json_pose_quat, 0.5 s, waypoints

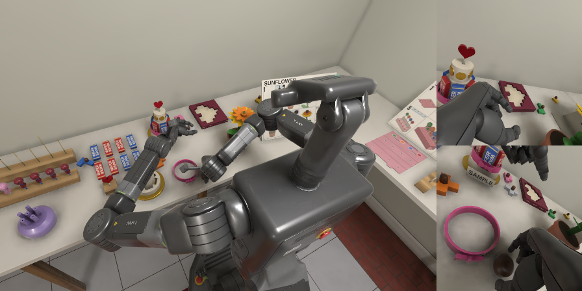R 356 55 26, 0 0 -100, 93 -37 0, 35, tips 15 12 124, 15 81 125, 6 44 74, -10 40 66, -21 39 59. L 518 52 153, 3 -89 -46, -100 -3 0, 15, tips 15 -26 125, 15 -68 126, 6 -44 74, -10 -40 66, -21 -39 59. Base. Camera -138 312 886, 55 -34 -76, -43 -90 8
{"right": {"position": [0.356, 0.055, 0.026], "rotation": [0.000, -0.829, -0.559, 0.000], "gripper": 0.035, "thumb": [0.015, 0.012, 0.124], "index": [0.015, 0.081, 0.125], "middle": [0.006, 0.044, 0.074], "ring": [-0.010, 0.040, 0.066], "little": [-0.021, 0.039, 0.059]}, "left": {"position": [0.518, 0.052, 0.153], "rotation": [0.363, 0.614, -0.593, 0.374], "gripper": 0.015, "thumb": [0.015, -0.026, 0.125], "index": [0.015, -0.068, 0.126], "middle": [0.006, -0.044, 0.074], "ring": [-0.010, -0.040, 0.066], "little": [-0.021, -0.039, 0.059]}, "base": [0.000, 0.000, 0.000]}

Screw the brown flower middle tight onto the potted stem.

{"right": {"position": [0.356, 0.055, 0.022], "rotation": [0.002, -0.829, -0.560, -0.005], "gripper": 0.028, "thumb": [0.015, 0.018, 0.124], "index": [0.015, 0.076, 0.125], "middle": [0.006, 0.044, 0.073]}, "left": {"position": [0.517, 0.053, 0.153], "index": [0.015, -0.067, 0.125], "ring": [-0.010, -0.040, 0.065]}}
